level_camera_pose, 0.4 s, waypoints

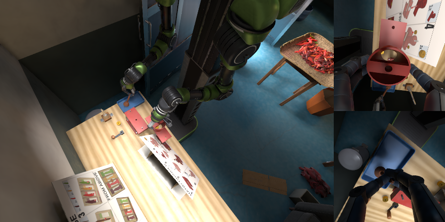R -189 1034 606, 6 100 -7, 96 -8 -25, 0, tips 0 -7 144, 12 -1 144, -12 8 147. L 18 860 321, 0 100 0, -77 0 -64, 73, tips 0 45 145, 12 -45 147, -12 -45 147. Base. Camera 1963, 7 91 42, 100 -8 0
R453758401506600493596492475000t500500500i500500500m500500500 L505715330500600500423500436073t500500500i500500500m500500500 B500500500

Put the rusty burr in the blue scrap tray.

R461770408506600493596492475000t500513494i500493496m500481490 L505715330500600499423500436059t500474496i500521498m500521498
